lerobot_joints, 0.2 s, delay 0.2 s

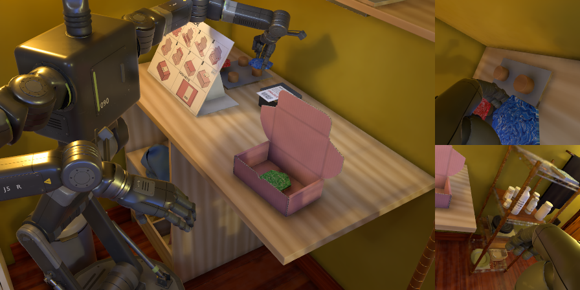R joints 63 92 -58 130 90 -45 20, 373 -278 1130, 8 24 -97, 91 38 17, 80, tips 15 -1 124, 21 94 126, 4 95 126, -13 95 122, -28 96 107. L joints 76 87 -85 72 59 -100 96, 254 726 1025, -20 -12 -97, 44 -90 2, 82, tips 15 0 124, 23 -97 126, 6 -97 125, -10 -43 56, -22 -42 51. Torso joints 392. Base. Camera 710 -866 1797, -30 76 -58, 92 39 4
{"right_j1.pos": 62.9, "right_j2.pos": 92.2, "right_j3.pos": -58.3, "right_j4.pos": 130.1, "right_j5.pos": 89.8, "right_j6.pos": -44.9, "right_j7.pos": 20.1, "right_grip.pos": 83, "right_thumb_x.pos": 15.2, "right_thumb_y.pos": -0.7, "right_thumb_z.pos": 124.3, "right_index_x.pos": 20.9, "right_index_y.pos": 93.9, "right_index_z.pos": 125.8, "right_middle_x.pos": 3.6, "right_middle_y.pos": 94.9, "right_middle_z.pos": 125.7, "right_ring_x.pos": -12.9, "right_ring_y.pos": 94.9, "right_ring_z.pos": 121.9, "right_little_x.pos": -28.1, "right_little_y.pos": 95.8, "right_little_z.pos": 106.7, "left_j1.pos": 75.6, "left_j2.pos": 87.5, "left_j3.pos": -84.7, "left_j4.pos": 72.2, "left_j5.pos": 58.9, "left_j6.pos": -99.6, "left_j7.pos": 96.0, "left_grip.pos": 85, "left_thumb_x.pos": 14.9, "left_thumb_y.pos": -0.3, "left_thumb_z.pos": 124.4, "left_index_x.pos": 23.4, "left_index_y.pos": -96.6, "left_index_z.pos": 125.6, "left_middle_x.pos": 6.0, "left_middle_y.pos": -97.0, "left_middle_z.pos": 125.2, "left_ring_x.pos": -9.9, "left_ring_y.pos": -43.2, "left_ring_z.pos": 55.7, "left_little_x.pos": -21.8, "left_little_y.pos": -41.6, "left_little_z.pos": 50.8, "t1.pos": 392.2, "forward.pos": 0.0, "left.pos": 0.0, "turn_left.pos": 0.0}

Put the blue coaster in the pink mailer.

{"right_j1.pos": 62.9, "right_j2.pos": 92.3, "right_j3.pos": -58.3, "right_j4.pos": 130.1, "right_j5.pos": 89.9, "right_j6.pos": -44.8, "right_j7.pos": 20.0, "right_grip.pos": 83, "right_thumb_x.pos": 15.0, "right_thumb_y.pos": -0.2, "right_thumb_z.pos": 124.3, "right_index_x.pos": 20.9, "right_index_y.pos": 93.9, "right_index_z.pos": 125.9, "right_middle_x.pos": 3.6, "right_middle_y.pos": 94.7, "right_middle_z.pos": 125.7, "right_ring_x.pos": -12.9, "right_ring_y.pos": 95.6, "right_ring_z.pos": 121.9, "right_little_x.pos": -28.0, "right_little_y.pos": 96.4, "right_little_z.pos": 106.3, "left_j1.pos": 76.9, "left_j2.pos": 86.3, "left_j3.pos": -81.7, "left_j4.pos": 80.3, "left_j5.pos": 57.9, "left_j6.pos": -97.3, "left_j7.pos": 86.0, "left_grip.pos": 69, "left_thumb_x.pos": 15.2, "left_thumb_y.pos": -18.8, "left_thumb_z.pos": 125.3, "left_index_x.pos": 23.4, "left_index_y.pos": -87.5, "left_index_z.pos": 126.8, "left_middle_x.pos": 6.4, "left_middle_y.pos": -88.9, "left_middle_z.pos": 125.3, "left_ring_x.pos": -10.0, "left_ring_y.pos": -43.5, "left_ring_z.pos": 55.5, "left_little_x.pos": -21.4, "left_little_y.pos": -41.6, "left_little_z.pos": 50.8, "t1.pos": 392.2, "forward.pos": 0.0, "left.pos": 0.0, "turn_left.pos": 0.0}
